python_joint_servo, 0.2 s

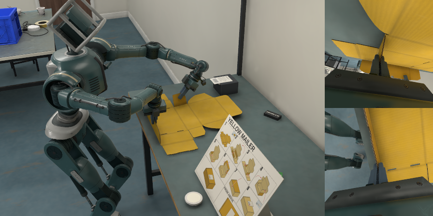R joints 91 24 -101 104 -81 67 -40, 391 -4 69, -12 24 -96, 89 45 0, 3. L joints 80 37 -92 53 -64 107 44, 478 276 62, -56 -31 -77, 46 -89 2, 2. Torso joints 369. Base. Camera 788 -1571 1090, -19 84 -51, 98 19 -4
right.servo_j([1.593, 0.424, -1.770, 1.807, -1.422, 1.169, -0.703])
right.gripper.move(0.003)
left.servo_j([1.401, 0.648, -1.606, 0.916, -1.110, 1.874, 0.772])
left.gripper.move(0.002)
torso.move(0.369)
base.move(0.000, 0.000, 0.000)

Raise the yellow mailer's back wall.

right.servo_j([1.592, 0.422, -1.772, 1.802, -1.414, 1.177, -0.702])
right.gripper.move(0.000)
left.servo_j([1.451, 0.806, -1.613, 1.275, -1.215, 1.696, 0.962])
left.gripper.move(0.000)
